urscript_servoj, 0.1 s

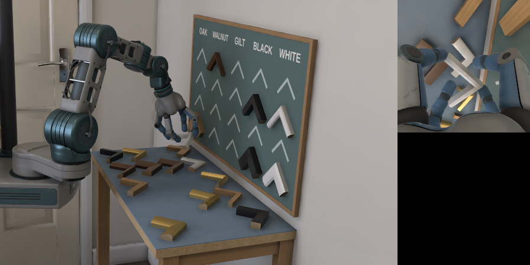R joints 42 -98 15 102 18 40 66, 511 224 118, 39 15 -91, 85 -44 29, 84, tips 0 -50 157, 34 0 154, 0 53 158, -34 0 154. Torso joints 462. Base. Camera 406 -1628 641, 9 96 -27, 100 -7 5
servoj([0.7366, -1.7133, 0.2701, 1.7851, 0.3103, 0.7012, 1.1584])
rq_move(121)
set_thumb([0.000, -0.050, 0.157])
set_index([0.034, 0.000, 0.154])
set_middle([0.000, 0.053, 0.158])
set_ring([-0.034, 0.000, 0.154])
set_torso([0.462])
set_base([0.000, 0.000, 0.0000])

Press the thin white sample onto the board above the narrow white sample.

servoj([0.8403, -1.7375, 0.1763, 1.8833, 0.3262, 0.5752, 1.0841])
rq_move(144)
set_thumb([0.000, -0.038, 0.155])
set_index([0.033, 0.000, 0.154])
set_middle([0.000, 0.033, 0.154])
set_ring([-0.033, 0.000, 0.154])
set_base([0.000, 0.000, 0.0004])
